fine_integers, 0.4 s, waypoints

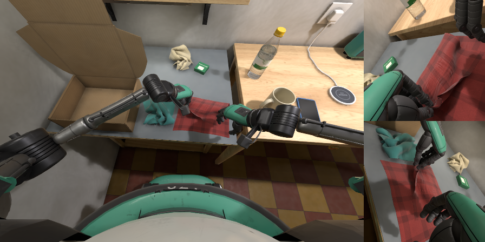R 354 -170 55, 0 0 -100, 82 57 0, 42, tips 15 18 124, 21 75 125, 4 75 125, -13 75 122, -28 78 109. L 456 -8 39, 1 0 -100, -71 70 0, 0, tips 16 -40 125, 22 -51 126, 2 -47 125, -13 -47 121, -27 -49 109. Base. Head 0 55. Camera 129 0 542, 45 0 -89, 0 -100 0
35373,-17028,5510,-14538,-27805,48,4181,1481,1835,12417,2103,7508,12534,371,7525,12520,-1270,7549,12164,-2798,7761,10934,45569,-777,3893,-12139,28910,-18,0,1571,-3980,12540,2168,-5136,12583,235,-4651,12527,-1276,-4666,12139,-2721,-4864,10907,0,0,0,12,9592

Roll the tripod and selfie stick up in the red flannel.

35428,-16968,5471,-14576,-27796,30,4185,1493,1856,12418,2099,7514,12531,374,7532,12517,-1266,7516,12160,-2793,7780,10933,45609,-715,3863,-12142,28913,-5,966,1523,-3058,12378,2060,-6441,12593,318,-6087,12488,-1325,-6741,12343,-2810,-6711,11001,0,1,0,12,9588
